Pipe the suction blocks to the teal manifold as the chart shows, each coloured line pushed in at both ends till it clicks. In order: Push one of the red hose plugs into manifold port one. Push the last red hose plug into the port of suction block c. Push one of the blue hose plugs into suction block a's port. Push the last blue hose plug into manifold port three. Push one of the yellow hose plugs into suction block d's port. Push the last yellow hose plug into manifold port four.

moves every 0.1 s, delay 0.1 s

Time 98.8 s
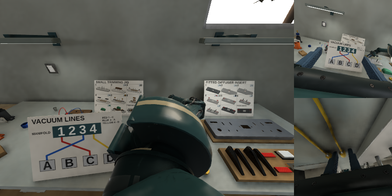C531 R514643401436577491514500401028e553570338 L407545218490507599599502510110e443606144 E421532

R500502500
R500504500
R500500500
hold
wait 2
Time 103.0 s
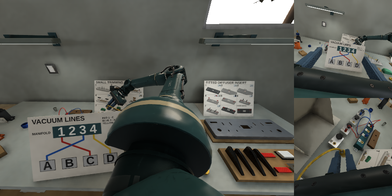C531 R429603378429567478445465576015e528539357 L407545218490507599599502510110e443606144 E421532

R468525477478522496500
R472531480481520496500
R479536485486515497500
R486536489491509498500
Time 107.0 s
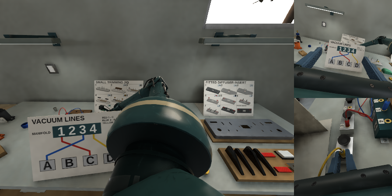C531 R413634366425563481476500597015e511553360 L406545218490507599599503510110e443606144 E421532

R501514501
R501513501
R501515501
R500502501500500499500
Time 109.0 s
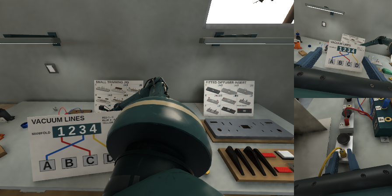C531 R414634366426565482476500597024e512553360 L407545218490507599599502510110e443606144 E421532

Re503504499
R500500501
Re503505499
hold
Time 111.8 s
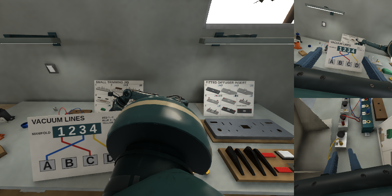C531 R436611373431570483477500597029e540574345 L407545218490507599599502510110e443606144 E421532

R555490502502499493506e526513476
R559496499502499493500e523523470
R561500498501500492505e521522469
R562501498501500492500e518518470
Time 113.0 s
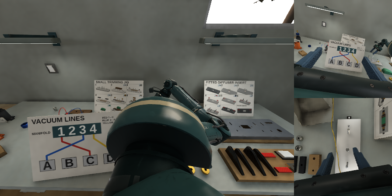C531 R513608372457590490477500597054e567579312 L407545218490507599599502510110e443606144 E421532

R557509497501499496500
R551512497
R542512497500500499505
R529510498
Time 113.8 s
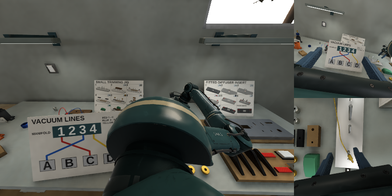C531 R540613371461592490476500597056e572577302 L407545218490507599599502510110e443606144 E421532

hold
hold
hold
R497502499500500500497
R493504497500500500486
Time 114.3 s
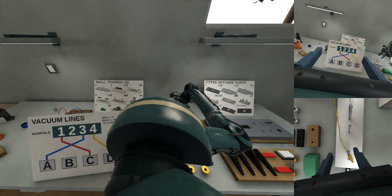C531 R539614371461592490476500597053e572577302 L407545218490507599599502510110e443606144 E421532

R487507495500501500500
R482509494500501500487
R479511493500501500500
R478512492500501500489
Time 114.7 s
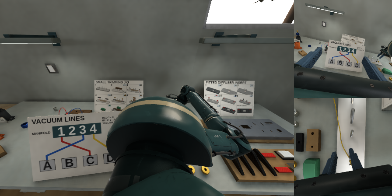C531 R533617368461592491477500597031e570580300 L407545218490507599599502510110e443606144 E421532

R480513492500502500500
R482515493e493514495
R487519495e492515496
R492522498
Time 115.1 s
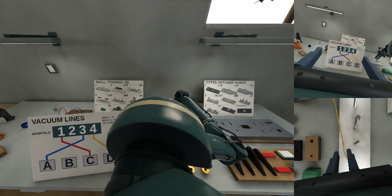C531 R525624365461592492479500598022e568586298 L407545218490507599599502510110e443606144 E421532

R496525499
R498526499500500500503
R498524499
R499520499500500500495
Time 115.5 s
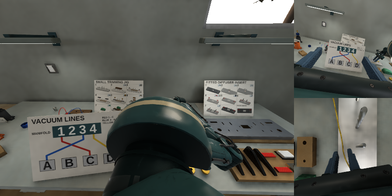C531 R524635365461592492479500598025e565589297 L407545218490507599599502510110e443606144 E421532

R499515499
R499510500
R500506500
R500507500
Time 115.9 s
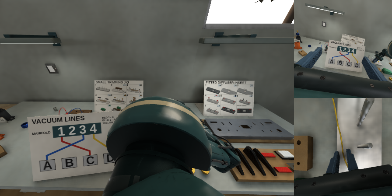C531 R524638365460591492479500598020e565591297 L407545218490507599599502510110e443606144 E421532

R500508500
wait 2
R500504500499501500480
R500502500
R500501500
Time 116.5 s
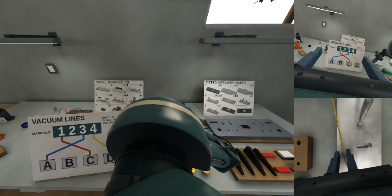C531 R523638365460591492480500598009e565591297 L407545218490507599599502510110e443606144 E421532

R500501498
hold
hold
hold
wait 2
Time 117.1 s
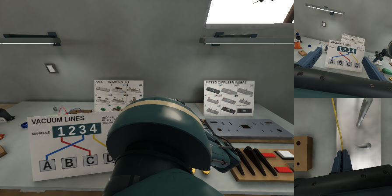C531 R523638365460591492480500598003e565591296 L407545218490507599599502510110e443606144 E421532

hold
R500498497
R501495495
R502489493
R502485491
R501481490
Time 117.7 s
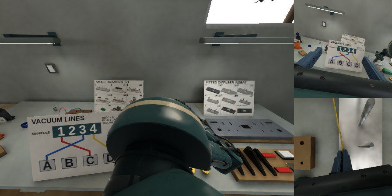C531 R524635362460591491480501598003e566589294 L407545218490507599599502510110e443606144 E421532

R499478490
R497473491
R495468493
R493465495
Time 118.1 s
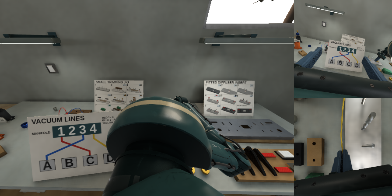C531 R523624358460591492480500598003e569586292 L407545218490507599599502510110e443606144 E421532

R491463497
R491461501
R490459505
R489458507
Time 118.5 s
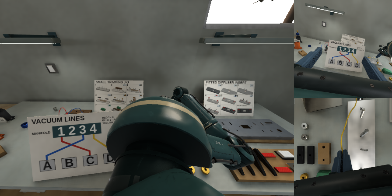C531 R520608358460591491480501598003e571581298 L407545218490507599599502510110e443606144 E421532

R489460508
R491469506
R494480504
R498491502
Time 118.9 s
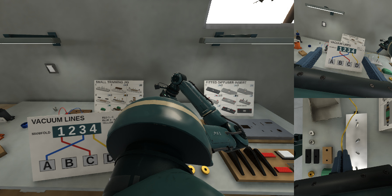C531 R515593361461591491480501598003e571575307 L407545218490507599599502510110e443606144 E421532

R500497501
hold
hold
hold
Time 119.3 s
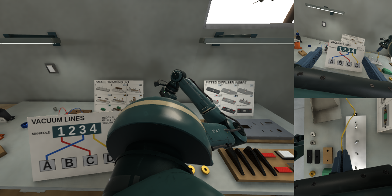C531 R515592361460591491480501598003e571575307 L407545218490507599599502510110e443606144 E421532

hold
hold
hold
hold
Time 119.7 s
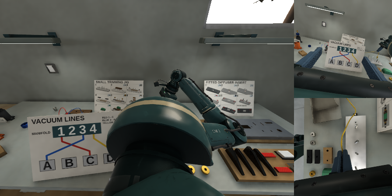C531 R515592361460591491480501598003e571575307 L407545218490507599599502510110e443606144 E421532

hold
hold
hold
hold
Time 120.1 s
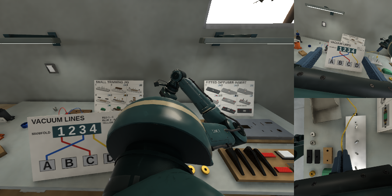C531 R515592361460591491480501598003e571575307 L407545218490507599599502510110e443606144 E421532

hold
hold
hold
hold
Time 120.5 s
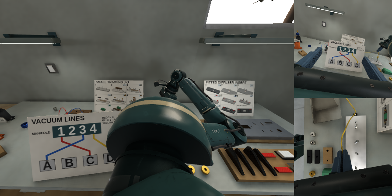C531 R515592361460591491480501598003e571575307 L407545218490507599599502510110e443606144 E421532

hold
hold
hold
hold
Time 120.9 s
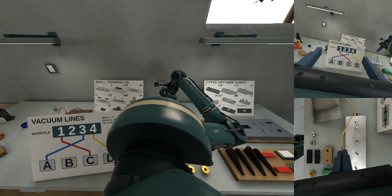C531 R515592361460591491480501598003e571575307 L407545218490507599599502510110e443606144 E421532

hold
hold
hold
hold
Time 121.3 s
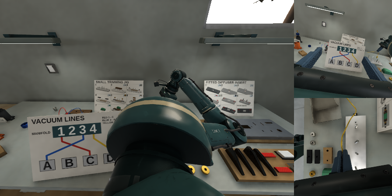C531 R515592361460591491480501598003e571575307 L407545218490507599599502510110e443606144 E421532

hold
hold
hold
hold
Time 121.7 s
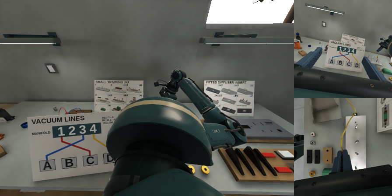C531 R515592361460591491480501598003e571575307 L407545218490507599599502510110e443606144 E421532

hold
hold
hold
hold
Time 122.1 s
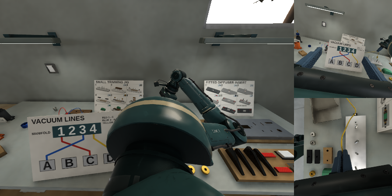C531 R515592361460591491480501598003e571575307 L407545218490507599599502510110e443606144 E421532

hold
hold
hold
hold
